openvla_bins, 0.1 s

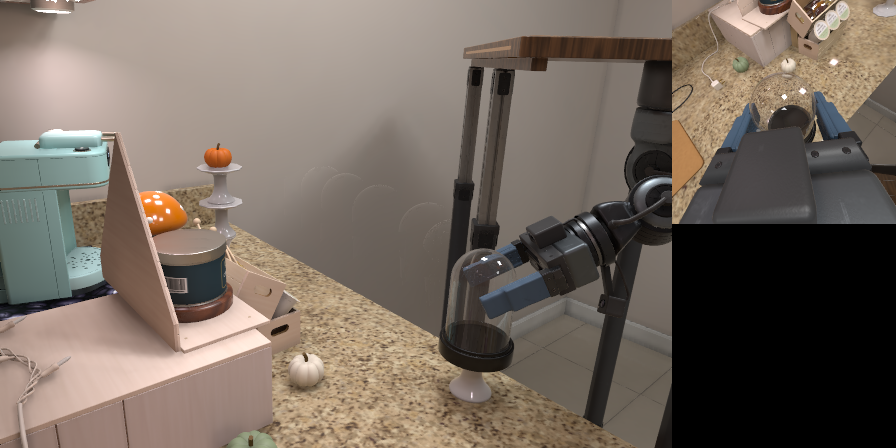R 185 81 640, -89 43 14, 1 -30 95, 80. Camera 420, 2 -95 -31

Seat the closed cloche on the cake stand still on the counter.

128 130 129 128 128 128 190
